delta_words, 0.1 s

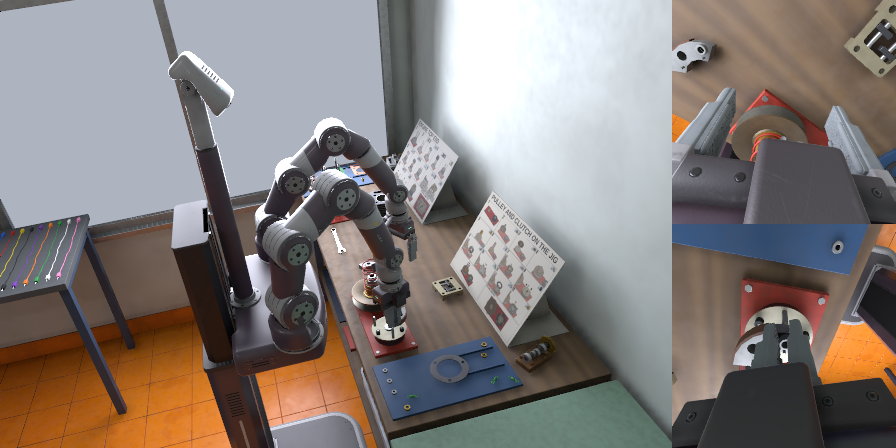R 40 1072 1184, 0 100 -1, -84 0 -55, 13. L 91 1048 1481, 1 100 0, 67 -1 -74, 94. Base. Camera 1188, -6 53 85, 99 11 0

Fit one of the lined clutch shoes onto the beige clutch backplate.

R right 1 down 6 near 1 tipaway 0 close 12 L right 0 tipaway 0 B500500500
